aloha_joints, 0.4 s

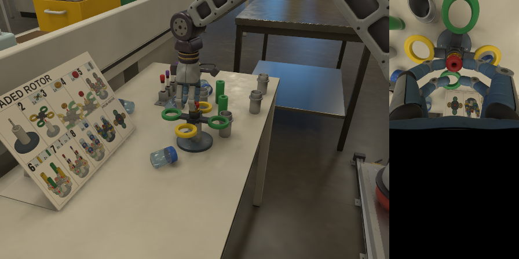R joints 16 39 87 0 54 -114, 895 -168 130, 1 0 -100, -14 99 0, 25, tips 18 -20 131, 18 21 131, -18 16 131, -18 -16 130. Torso joints 385. Base. Camera 598 687 601, 26 -81 -52, -95 -31 0
[0.273, 0.680, 1.518, 0.004, 0.938, -1.983, 0.19, 0.018, -0.020, 0.131, 0.018, 0.021, 0.131, -0.018, 0.016, 0.131, -0.018, -0.016, 0.130, 0.385, 0.000, 0.000, 0.000]

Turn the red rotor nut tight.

[0.268, 0.676, 1.527, -0.001, 0.929, -2.107, 0.21, 0.018, -0.022, 0.130, 0.018, 0.021, 0.130, -0.018, 0.008, 0.131, -0.018, -0.008, 0.131, 0.385, 0.000, 0.000, 0.000]
